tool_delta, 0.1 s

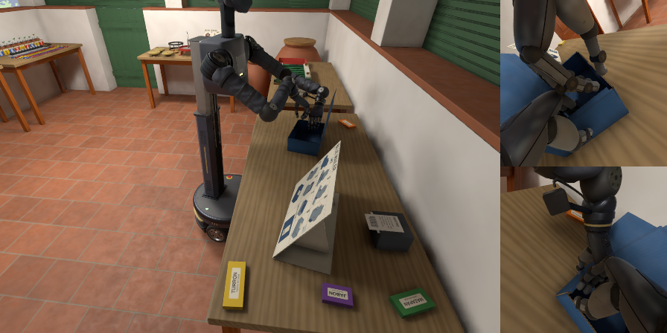R 299 670 1489, -8 100 -2, 100 8 -3, 10, tips 15 34 124, 21 59 125, 4 59 125, -13 60 121, -28 62 109. L 370 737 1473, -7 99 -13, 42 14 90, 5, tips 15 -37 124, 21 -58 125, 4 -58 124, -12 -58 120, -27 -61 109. Base. Camera 780, 0 57 82, 100 0 0

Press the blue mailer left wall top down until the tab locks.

R500500500500500500500t500501500i500500500r500500500l500500500 L501500500500500500495t502474488i499514494m500506497r500501499l500500500 B500500500
